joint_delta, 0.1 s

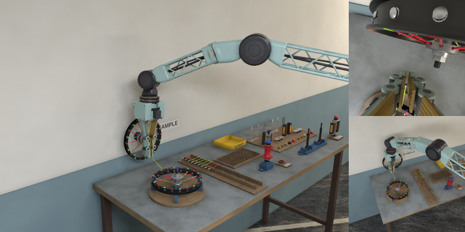R joints 10 74 39 5 67 24, 1109 -156 124, 2 8 -100, -58 -81 -8, 5. Torso joints 260. Base. Camera 802 1319 733, 12 -95 -28, -99 -12 0

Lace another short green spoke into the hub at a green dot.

R499492524516471507495 B500500500
